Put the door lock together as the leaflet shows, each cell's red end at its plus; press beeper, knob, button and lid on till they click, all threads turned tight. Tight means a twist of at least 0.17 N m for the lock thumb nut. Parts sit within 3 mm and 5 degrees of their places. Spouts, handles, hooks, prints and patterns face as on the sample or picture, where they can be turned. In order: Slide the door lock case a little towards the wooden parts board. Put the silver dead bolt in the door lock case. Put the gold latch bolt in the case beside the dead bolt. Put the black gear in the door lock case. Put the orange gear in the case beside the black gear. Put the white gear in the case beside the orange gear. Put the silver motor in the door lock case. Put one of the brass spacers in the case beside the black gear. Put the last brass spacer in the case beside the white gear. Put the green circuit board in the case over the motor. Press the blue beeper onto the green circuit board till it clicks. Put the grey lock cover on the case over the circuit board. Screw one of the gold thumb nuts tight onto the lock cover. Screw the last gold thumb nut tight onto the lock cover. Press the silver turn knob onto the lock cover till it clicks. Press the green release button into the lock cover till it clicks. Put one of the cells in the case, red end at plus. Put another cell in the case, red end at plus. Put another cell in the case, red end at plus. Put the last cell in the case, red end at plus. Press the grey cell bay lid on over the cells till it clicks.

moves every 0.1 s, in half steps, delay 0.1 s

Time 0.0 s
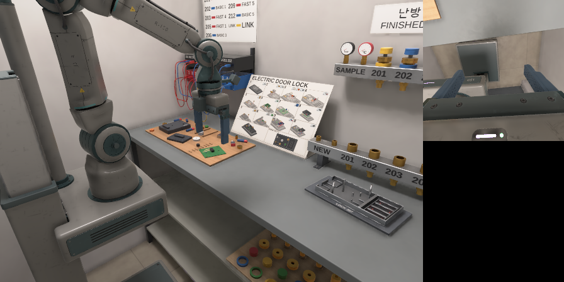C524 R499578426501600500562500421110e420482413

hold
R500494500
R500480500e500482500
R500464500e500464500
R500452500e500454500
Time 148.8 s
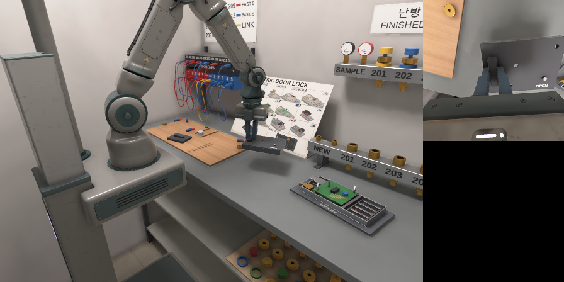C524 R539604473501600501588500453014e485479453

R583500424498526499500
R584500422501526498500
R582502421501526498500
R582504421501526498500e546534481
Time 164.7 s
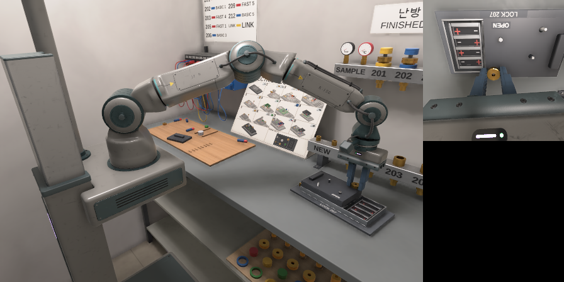C524 R604618415501600500437500578022e526530443

R497504501
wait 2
R497504501500500500510
R497504501500500500507
R498502499
hold
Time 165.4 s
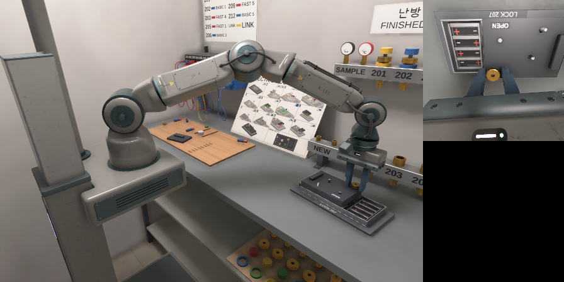C524 R604619415501600500437500578029e526529443

R498500499499474502500
R499502502499426502500
R501502503502392501500
R502500501502384501500
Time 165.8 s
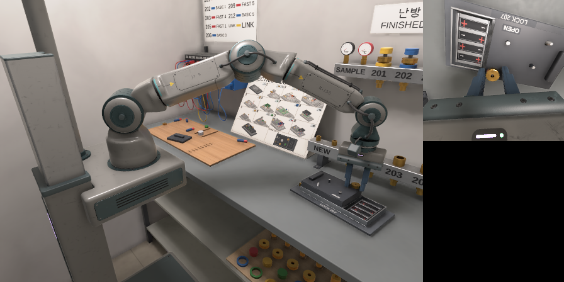C524 R604619415500600500415500552029e526529442

R502500501500386500500
R502500501500384500500
R500498500500384500500
R500498500502386501500
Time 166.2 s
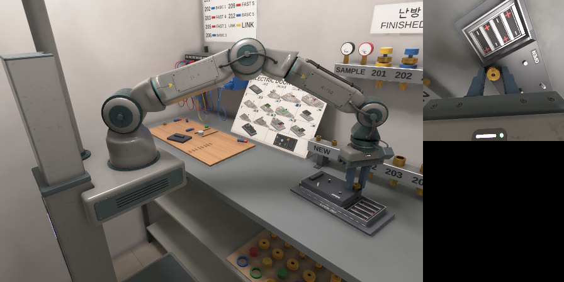C524 R604619415500600500408500461029e526527436

R500498500502386501500
R502500501500386500500
R503500499501386498500
R500500500500384500500e498496480
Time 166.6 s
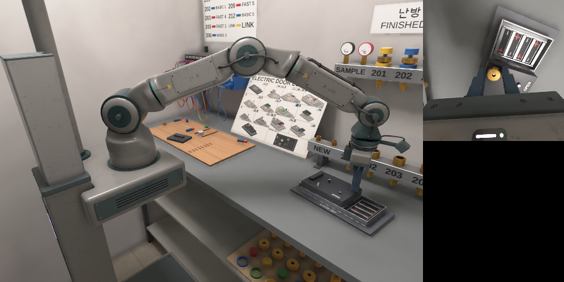C524 R605619415501600500466500406029e525525431

R499500497500384500500
R500500500500386500500
R500500500500386500500
R500498500500386500500
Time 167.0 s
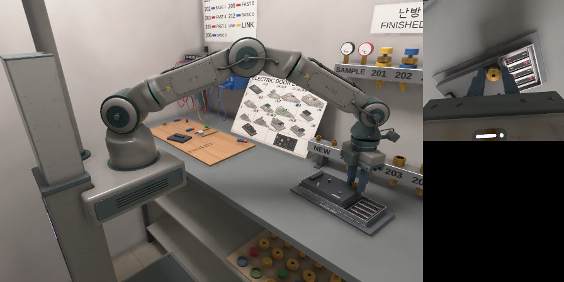C524 R605619415501600500547500412029e524524426

R500500500500384500500
R498500499500384500500
R500500500500386500500
R500498500500386500500
